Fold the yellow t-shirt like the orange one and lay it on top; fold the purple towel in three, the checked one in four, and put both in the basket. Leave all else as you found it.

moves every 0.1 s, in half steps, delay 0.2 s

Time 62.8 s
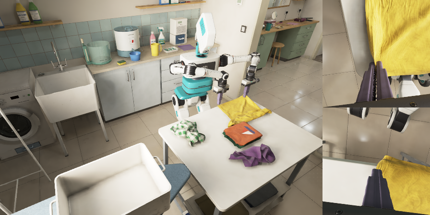C535 R616730593500600500588500547000e547641572 L683730619500600500412500453003e716663687

R501474502 L501476502
hold
L500500500
hold
hold
hold
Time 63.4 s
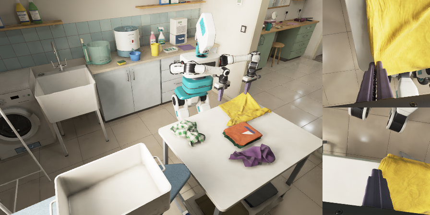C535 R617721593500600500588500547000e546637573 L683721619500600500412500453003e715660686

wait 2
R505508503500500500517 L497506497
R512516505500500500533 L493514495
R516520507 L493518495
R518520506500500500540 L492518496
R518520506500500500540 L492516496
R515522506499500498538 L493516495
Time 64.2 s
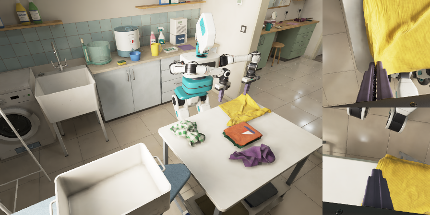C535 R619724594500600501588500547000e549638574 L682724618500600500412500453003e716660685

R509538505 L491520495
R501550502500500500500e513516500 L488522495
R500536500e510514499 L492514496
Re503504500
R500500500
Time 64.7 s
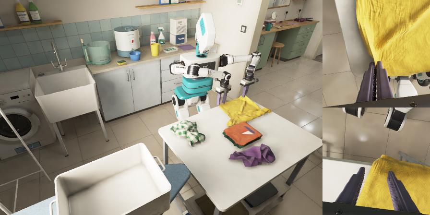C535 R622733595500600500588500547050e554643574 L679729617500600500412500453003e716660683

hold
R500502500
R500512500
R500520500
R500516500
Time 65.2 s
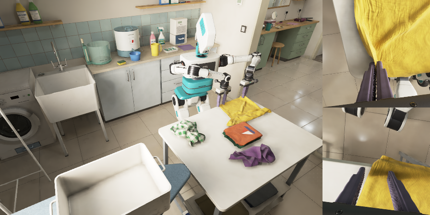C535 R622735595500600500588500547050e554643574 L679730617500600500412500453003e716661682

hold
hold
hold
hold
hold
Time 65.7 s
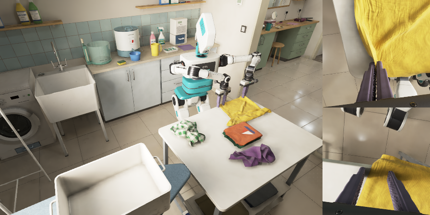C535 R622737595501600500588499547050e554644574 L679730617500600500412500453003e716661682

hold
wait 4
R499508498500500503493
hold
hold
hold
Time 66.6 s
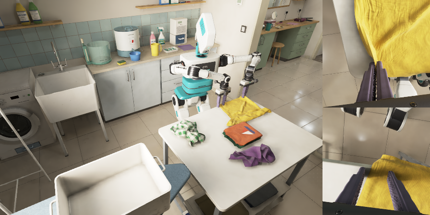C535 R622737595501600501588499547050e554644574 L679730617500600500412500453003e716661682

R497508500498500501493
hold
R497506500500500503493
hold
hold
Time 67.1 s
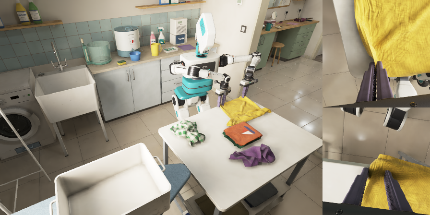C535 R623737595501600500588499547029e554644574 L679730617500600500412500453003e716661682

R496506498498500501493
hold
hold
R497506500500500503493
hold
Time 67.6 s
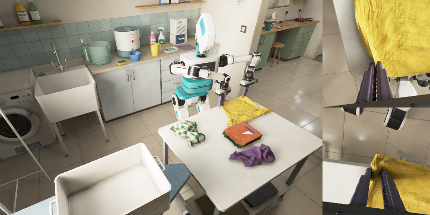C535 R623737595501600500588499547022e554644574 L679730617500600500412500453003e716661682

hold
R497506500501500502492
R497506500500500500492
R497506500498500501495
hold
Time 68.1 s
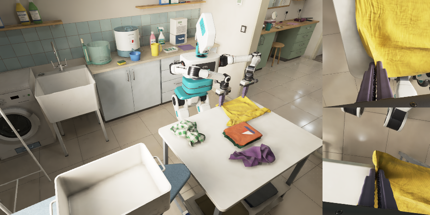C535 R622737595501600501588499547006e554644574 L679730617500600500412500453003e716661682

hold
hold
hold
hold
hold
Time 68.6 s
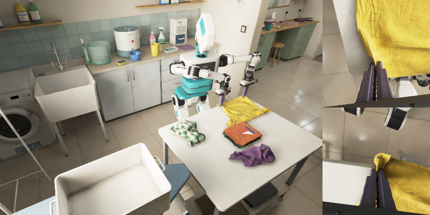C535 R622737595500600500588500547003e554644574 L679730617500600500412500453003e716661682

hold
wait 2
R503478495497500500500 L508480504499500498500
R507448489496500498500 L514458507495500497500
R509432489495500497500 L516450510495500497500
R509430489495500497500 L515450511495500497500
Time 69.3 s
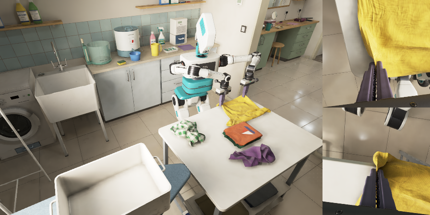C535 R623733594501600499588500547003e554643574 L680727617501600499412500453003e716661683

R510432487495498494500 L511442504492500499500
R510432487495496488500 L506434498490502501500
R508432488496496485500 L505432493488504502500
R507430486496496485500e467466504 L505432493488504502500
R510430487497496487500e468468506 L503432495487502500500
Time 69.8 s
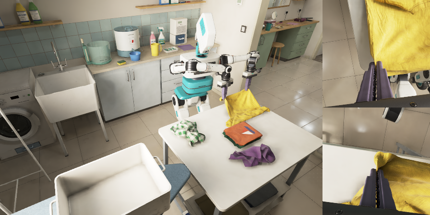C535 R625715591508599494587496549003e549635576 L683711618502600491411497454003e715661690

R510432487497496487500 L503432495487502500500
R510432487496498485500 L505432493488502502500
R508430488496496485500 L505432493488504502500
R505430491496496485500 L503432495488504502500
R505432493496496485500 L503432495487504500500
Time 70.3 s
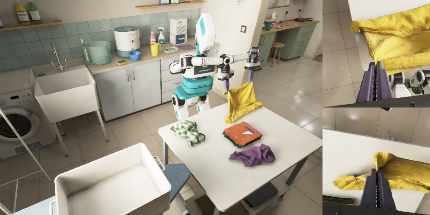C535 R628698588520597491585487551003e541627577 L684694617500598480410491457003e715659691

R505430496496494485500 L503432495487504500500
R505430496496494485500 L503430495487504500500e497478500
R505430496496494485500 L503430495486504502500e497480500
R505430496494494487500 L502430496486504502500
R505430496496494485500e476482512 L503432495487504500500
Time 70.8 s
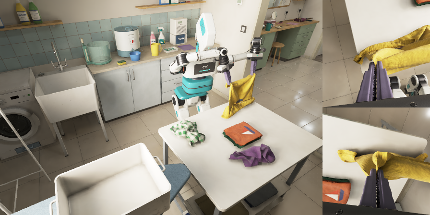C535 R629678586534593488580478556003e533623578 L685675616498595469409486462003e714655691

R503430495496494485500 L503430495487504500500
R503424497497494484500 L502426496487506503500
R504420499496492483500 L502420496484508503500
R503418497496492483500 L502418499484508503500
R502418499496490483500 L502418499486506502500e494470492
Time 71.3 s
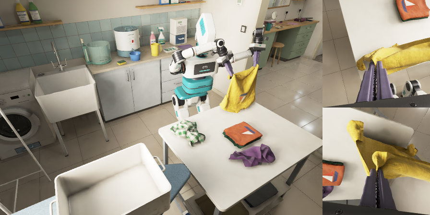C535 R630656585548586487572469562003e527619581 L686653614495590456407479469003e714649688

R503416500496490483500 L500418497486506502500e491464492
R503422500497492484500 L500424497487506503500
R500452500499494490500 L502454499491504502500
hold
hold
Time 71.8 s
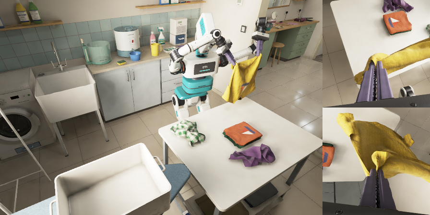C535 R631636585561578488562462568003e523616582 L686633614490584446406474477003e712641685

L500500500
hold
hold
hold
R501500502499500498500
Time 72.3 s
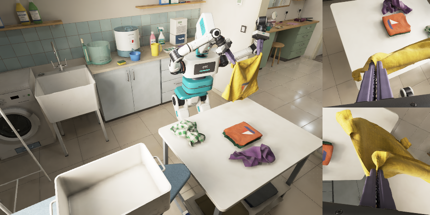C535 R631634585562577489561461569003e522617582 L686631614490583445406473478003e711640684

hold
hold
hold
hold
hold
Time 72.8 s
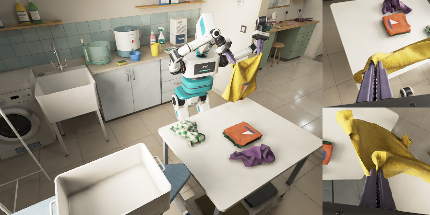C535 R631635585563577489561461569003e522616582 L686631614490583445406473478003e711640684

hold
hold
hold
hold
hold
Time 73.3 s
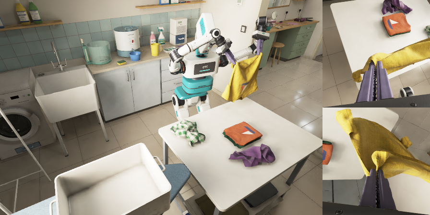C535 R631635585563577489561461569003e522616582 L686631614490583445406473478003e711640684

hold
hold
hold
hold
hold
hold
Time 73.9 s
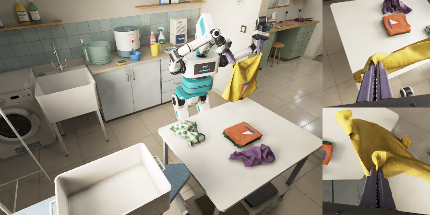C535 R631635585563577489561461569003e522616582 L686631614490583445406473478003e711640684

hold
hold
hold
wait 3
R490508519512496505500 L497510518493502504500
R480518538526494512500 L494520536488504507500
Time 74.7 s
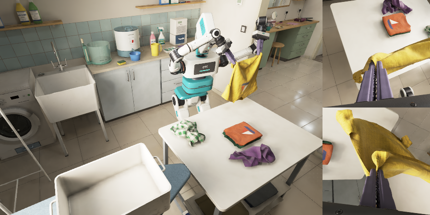C535 R631635585563577489561461569003e522616582 L686631614490583445406473478003e711640684

R477522548530492514500 L494522546486504509500
R476524549530492514500e502512490 L492524546488504507500
R475532545530494511500e495516488 L486532543492504506500
R478540539527498511500 L482542538498504507500
R490546519515500508500 L490546519500502503500
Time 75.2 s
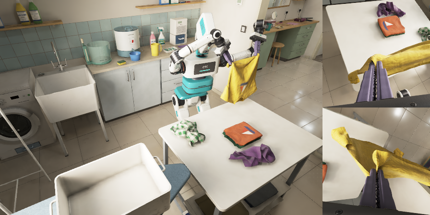C535 R627638593556582505561454564003e523619580 L685635621485577438407468482003e713651694

R500544497501500507500 L503542497503498497500
R512530474494502505500 L515530477505496493500
R521516459490502503500 L522516461504494492500
R524510454486502502500 L524510454502494493500
R524510454486502502500 L525508455502494493500
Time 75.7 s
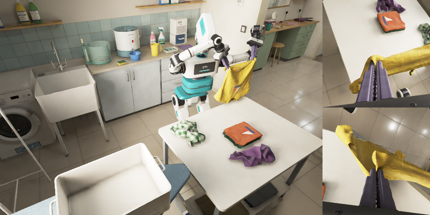C535 R624649597549586516565452559003e523623577 L684646625484576437407467483003e713660699

R524508454486504502500 L525508455502494493500
R526508453487504500500 L527508454502494493500
R524506451487502500500 L527508454502496493500
R523510452487502500500e521494506 L525510455502496493500
R524516454487502500500 L525516455504494492500
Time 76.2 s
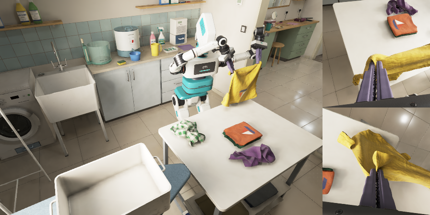C535 R631652584548588505567460562003e530623578 L691649613493579439406473477003e714656695

R525524455488504502500 L525524455504494492500
R524528454488504502500 L525528455502494493500e499488493
R524528454488502502500 L525528455501494492500e499490490
R523528455488502502500 L524526457501494492500
R524530454488504502500 L525530455502494493500
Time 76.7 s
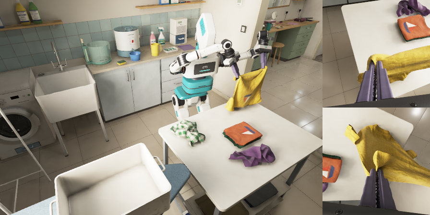C535 R638657572546588494569468565003e536623578 L698654600500581442406480472003e714653690

R526528453488504502500 L527528454502494493500
R524528454488504502500 L525528455504494492500
R523532452490504501500 L525532455504496492500
R524536451490504501500 L527536454502496493500
R526536453487504500500 L527538454501496494500
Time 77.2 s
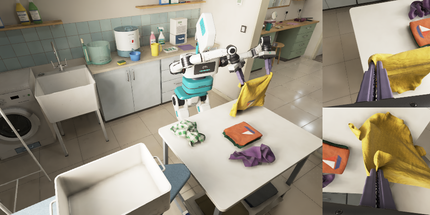C535 R644664560544588485571475566003e543626578 L704661589508582444407487467003e714651684

R526538453487504500500 L527538454502494493500
R524536451487504500500 L527536454502494493500
R523534455487502500500 L524534457502496493500
R514522473492502499500 L515522474e498494486
Le499494498
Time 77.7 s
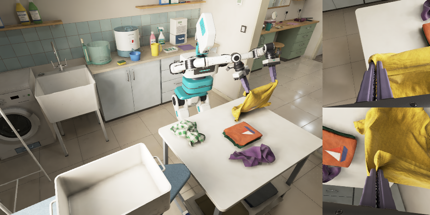C535 R650674548543587475574482565003e549632577 L711671577515583447407493463003e714650677

hold
L500498500
hold
L500500500
hold
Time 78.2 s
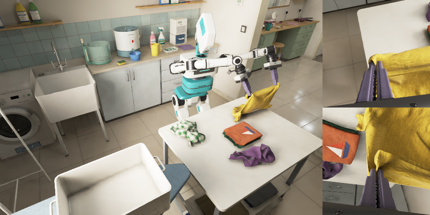C535 R653678543543585470574485565003e551633577 L713675572518583447408495462003e714650675

hold
hold
hold
hold
hold
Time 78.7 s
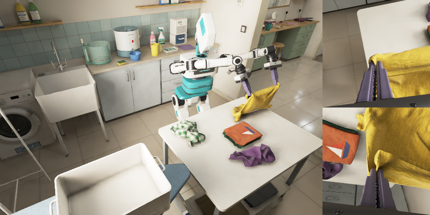C535 R653678543543585471574485565003e551633577 L713675572518583447408495462003e714650675

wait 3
L499500498
R496500501 L497500500 B501500502
R493500504 L494500502 B503500504
R492500506 L494498505 B505500506
R491500508498502501500 L491500505 B507500508
R485500510 L487500506500502500500 B508500511
R479500509501504502500 L484500506502504499500 B510500513
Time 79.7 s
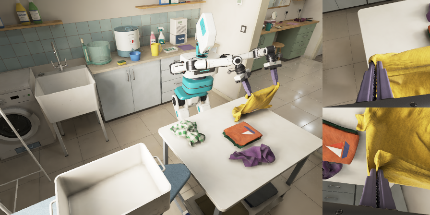C535 R653678543544585471574485566003e551633575 L713675573518583447408495461003e715650676

R475500511501504502500 L481500503500504500500 B511500514
R472500510501504502500 L477500501500504500500 B512500516
R466500510500506500500e466484497 L474500501500504500500 B513500517
R463500512500506500500e465482498 L470500499500506500500 B514501518
R461500512500506500500 L468500496502508499500 B515501519
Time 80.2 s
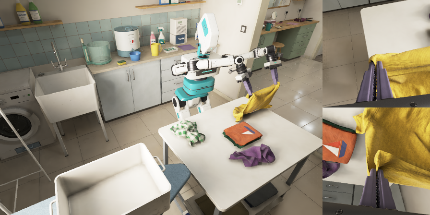C535 R656678544544585472573485567003e552631568 L715675575519583447409495459003e716650678

R459502511501506502500 L468500496502508499500 B516500521
R456500510500506503500 L465500495500506500500 B516500521
R454500510500508503500 L462500495500506500500 B516500521
R454500510500508500500 L462500495500508500500 B516500521
R454500507500508500500 L462500492500508500500 B516500522
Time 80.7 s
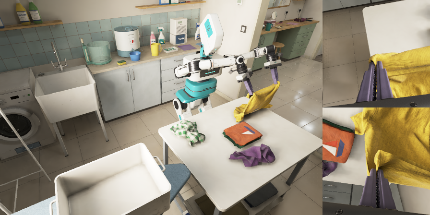C535 R657678545544585472572485568003e552627557 L716675577520583448409496458003e718649679

R454500507501508502500 L464500491500508500500 B516501521
R455500509500508503500 L464500491500508500500 B516501520
R455500506498508501500 L465500490500508500500 B515500519
R456500503500508500500 L464500488500508500500 B514500518
R457500505501508502500 L464500488500508500500e498486491 B513500517
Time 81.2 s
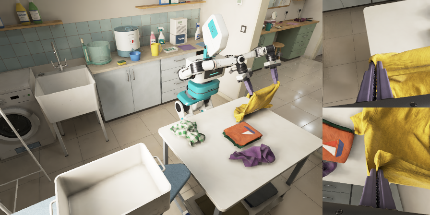C535 R657678546544585472572485568003e555624546 L716675577521583448409496458003e720648680

R463500505501506502500 L470500489500506500500 B512500516
R466500503501506502500 L474500491500506500500 B511500514
R467500501500506500500 L475500489501506502500 B509500512
R472500500498506501500 L478500490500506500500 B508500510
R477500501498504501500 L482498491500504500500 B506500508
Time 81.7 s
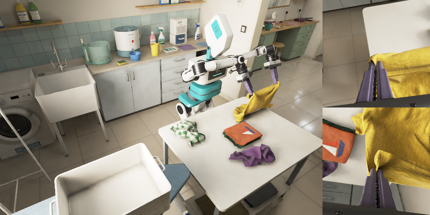C535 R656678545544585472572485568003e556623537 L715675576520583448409496458003e721645679

R480500498501504502500 L487500490500504500500 B504500506
R485500497500504500500 L491500489 B503500504
R490500498 L494498492500502500500
R493500495498502501500e493494504 L496498493500502500500
R495500497e493494504 L498500494
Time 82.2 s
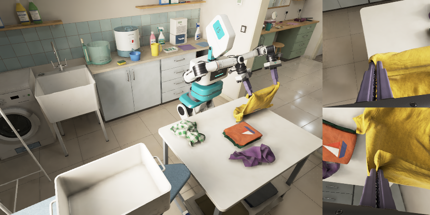C535 R655678544544585472573485567003e556623533 L714675574519583448409495460003e722644678

R496498498 L497500497
R496500498 L497500497
hold
hold
hold
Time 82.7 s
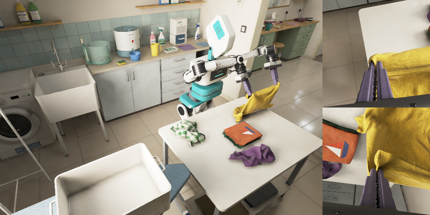C535 R654678543543585471574485566003e555622533 L714675573518583447408495461003e722644676

L500500500
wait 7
R509514482496504501500 L512516483500498497500
R520528465491506505500 L522534464
R525536458490506506500 L528544456500496497500
R524534460488508505500 L528542459499496496500
